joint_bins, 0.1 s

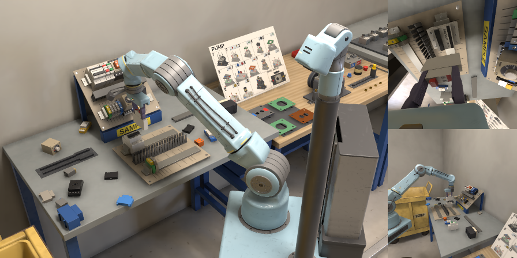R joints 14 46 -36 74 4 81 59, 567 -334 171, 0 0 -100, 72 -69 0, 44. Torso joints 529. Base. Camera 62 1122 1089, 16 -82 -55, -98 -17 -3

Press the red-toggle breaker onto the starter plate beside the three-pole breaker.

130 133 130 130 133 120 128 123 128 128 128 128
